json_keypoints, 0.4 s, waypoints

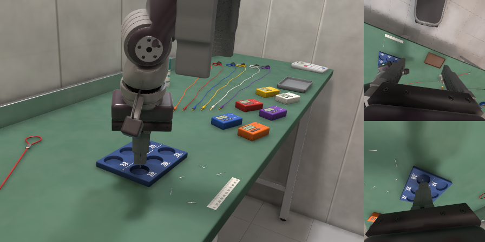R 563 -186 40, 12 -25 -96, 90 44 1, 0. L 414 -3 270, 0 0 -100, 0 100 0, 94. Camera 339 320 330, 27 -89 -37, -95 -31 7
{"right": {"points": [547.8, -156.2, 155.0, 553.7, -190.0, 39.6, 571.7, -181.3, 39.7]}, "left": {"points": [413.9, -3.5, 390.3, 413.7, 53.7, 270.4, 413.7, -60.3, 270.2]}}

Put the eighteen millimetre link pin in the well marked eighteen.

{"right": {"points": [548.6, -156.4, 147.1, 554.4, -190.2, 31.7, 572.4, -181.5, 31.8]}}
